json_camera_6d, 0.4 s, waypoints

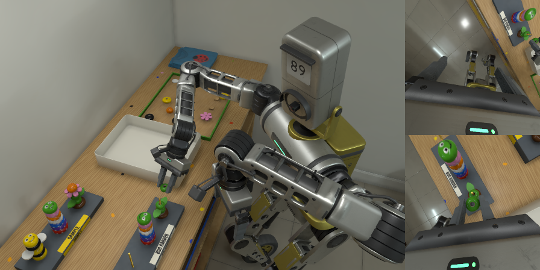R -128 173 1148, -32 90 31, -78 -43 45, 31. L 59 179 785, 0 73 69, -33 -65 69, 110. Base. Camera 1069, 1 -73 -69
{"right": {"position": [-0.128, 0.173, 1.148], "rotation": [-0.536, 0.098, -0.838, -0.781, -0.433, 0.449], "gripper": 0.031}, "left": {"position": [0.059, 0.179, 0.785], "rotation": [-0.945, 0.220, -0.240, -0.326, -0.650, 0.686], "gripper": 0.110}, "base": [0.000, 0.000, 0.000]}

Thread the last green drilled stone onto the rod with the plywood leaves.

{"right": {"position": [-0.128, 0.176, 1.151], "rotation": [-0.535, 0.096, -0.839, -0.783, -0.430, 0.450], "gripper": 0.023}, "left": {"position": [0.059, 0.179, 0.785], "rotation": [-0.945, 0.220, -0.240, -0.326, -0.651, 0.686], "gripper": 0.110}, "base": [0.000, 0.000, 0.000]}
